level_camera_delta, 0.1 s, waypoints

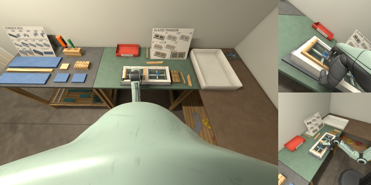R -41 717 530, 1 100 9, 3 -9 100, 23, tips 22 27 130, 22 86 130, 8 53 89, -13 49 79. Base. Head 0 62. Camera 788, 0 88 47, 100 0 0

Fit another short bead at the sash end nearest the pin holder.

R550490500500500498514t496490510i497508509m500500500r500500499 B500500500 E498500
